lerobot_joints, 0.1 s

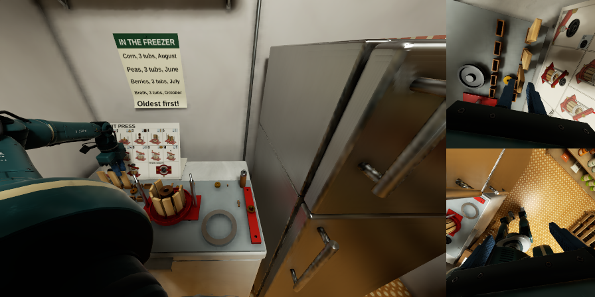R joints 150 45 -98 108 -38 108 -106, 282 -176 516, 0 1 -100, -9 -100 0, 110. L joints 14 99 -48 63 -65 66 -92, 263 721 125, 0 0 -100, 82 58 0, 25. Torso joints 489. Base. Head 34 34. Camera 103 50 586, 69 47 -55, 56 -83 0
{"right_j1.pos": 149.9, "right_j2.pos": 44.9, "right_j3.pos": -98.4, "right_j4.pos": 108.0, "right_j5.pos": -37.9, "right_j6.pos": 108.2, "right_j7.pos": -105.8, "right_grip.pos": 100, "left_j1.pos": 14.3, "left_j2.pos": 98.9, "left_j3.pos": -47.7, "left_j4.pos": 62.7, "left_j5.pos": -65.4, "left_j6.pos": 65.8, "left_j7.pos": -92.3, "left_grip.pos": 23, "t1.pos": 488.6, "forward.pos": 0.0, "left.pos": 0.0, "turn_left.pos": 0.0, "pan.pos": 34.1, "tilt.pos": 33.6}

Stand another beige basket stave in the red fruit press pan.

{"right_j1.pos": 149.9, "right_j2.pos": 44.9, "right_j3.pos": -98.4, "right_j4.pos": 108.0, "right_j5.pos": -37.9, "right_j6.pos": 108.2, "right_j7.pos": -105.8, "right_grip.pos": 100, "left_j1.pos": 14.2, "left_j2.pos": 98.4, "left_j3.pos": -47.8, "left_j4.pos": 62.4, "left_j5.pos": -65.6, "left_j6.pos": 65.4, "left_j7.pos": -92.3, "left_grip.pos": 23, "t1.pos": 488.6, "forward.pos": -0.1, "left.pos": 0.0, "turn_left.pos": 0.0, "pan.pos": 34.0, "tilt.pos": 33.6}
